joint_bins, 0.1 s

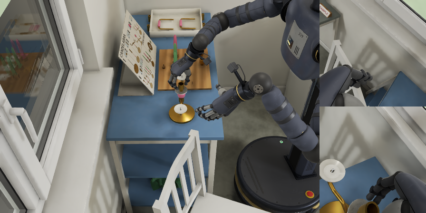R joints 56 29 -58 101 36 -82 45, 587 -91 198, -1 -1 -100, 98 21 -1, 35, tips 14 21 125, 24 71 125, 7 72 125, -10 41 60, -21 41 54. L joints 44 47 -14 118 63 -90 102, 551 218 394, 25 -80 -55, -75 -52 42, 96, tips 15 12 123, 21 -106 124, 4 -106 125, -13 -107 122, -28 -104 102. Torso joints 768. Base. Camera 843 1122 1332, -9 -69 -72, -98 18 -6

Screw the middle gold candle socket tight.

133 132 125 119 158 143 83 93 128 128 128 128 128 128 128 128 128 128 128 128 128 127 129 127 128 128 128 128 128 128 255 128 128 128 128 128 128 128 128 128 128 128 128 128 128 128 129 128 128 128
